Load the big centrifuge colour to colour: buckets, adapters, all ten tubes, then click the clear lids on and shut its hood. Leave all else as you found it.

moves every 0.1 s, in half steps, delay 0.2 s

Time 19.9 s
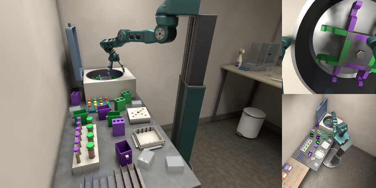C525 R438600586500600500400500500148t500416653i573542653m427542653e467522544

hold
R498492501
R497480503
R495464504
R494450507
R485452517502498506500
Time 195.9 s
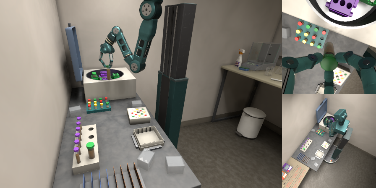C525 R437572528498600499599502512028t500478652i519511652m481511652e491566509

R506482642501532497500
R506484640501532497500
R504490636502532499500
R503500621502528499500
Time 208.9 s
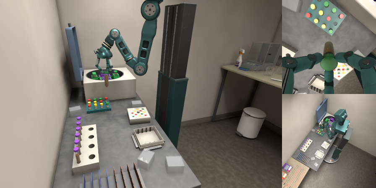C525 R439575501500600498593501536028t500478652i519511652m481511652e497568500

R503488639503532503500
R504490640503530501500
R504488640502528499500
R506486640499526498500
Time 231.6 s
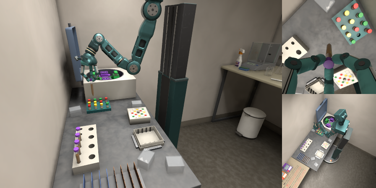C525 R420580479499600499578501563015t500484652i513508652m486508652e484565496

R505470638500520500500
R506472640501522502500
R508476639501522502500m509494496
R509480638501520502500
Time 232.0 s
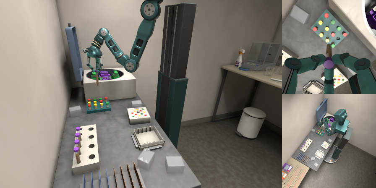C525 R421574507499600499586502551015t500484652i513508652m486508652e481564505

R510486634501518502500
R511492620503516501500
R513498603502512499500m509493495
R513510577501508497500
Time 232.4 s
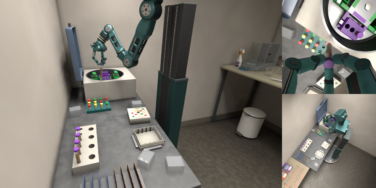C525 R422570536497600498593503538015t500484652i513508652m486508652e478560518

R512524553502504495500
R509530529
R504530511m509493495
R503518501m509493495
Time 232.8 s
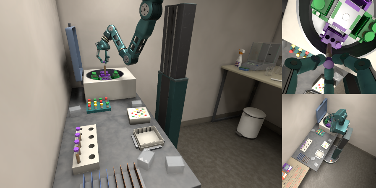C525 R425572553499600499595502532015t500484652i513508652m486508652e479558526

R500506500m509493495
Rm509493495
Rm509493495
Rm509493495
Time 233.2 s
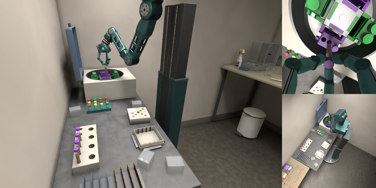C525 R425576555499600500595501532015t500484652i513508652m486508652e480559525

R500504500497500499500i491494495m509493495
R498508501m509493495
R499514503497500499500m509493495
R500518500m509493495
R500524500m509493495
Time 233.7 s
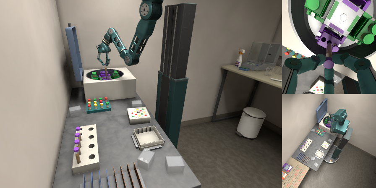C525 R425577555500600499595500532015t500484652i513508652m486508652e480559525

R500528500m509493495
R502532499m509493495
R500536500m509493495
R500542500m509493495
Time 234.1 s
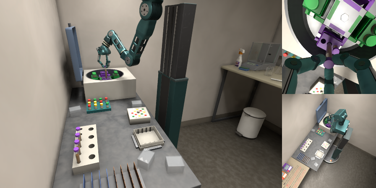C525 R425582555500600498595500532015t500484652i513508652m486508652e482560524

R500546500i491494495m509493495
R499546498i491494495m509493495
R499544498i491494495m509493495
R500538500i491494495m509493495
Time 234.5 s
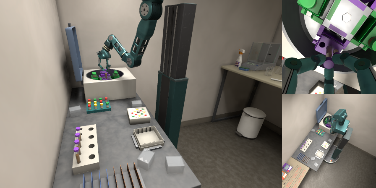C525 R425591555500600498595500532015t500484652i513508652m486508652e485562521

R502532499i491494495m509493495
R502524499i491494495m509492495
R500514500i491494495m509492495
R498506501i491494495m509492495
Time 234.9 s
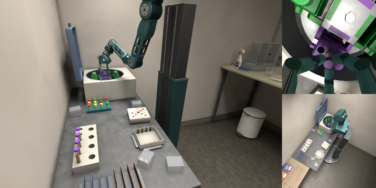C525 R425598555500600498595500532015t500484652i513508652m486508652e487563519

Ri491494495m509492495
R500500500i491494495m509492495
Ri491494495m509492495
Rt500506497i493495496m507494496
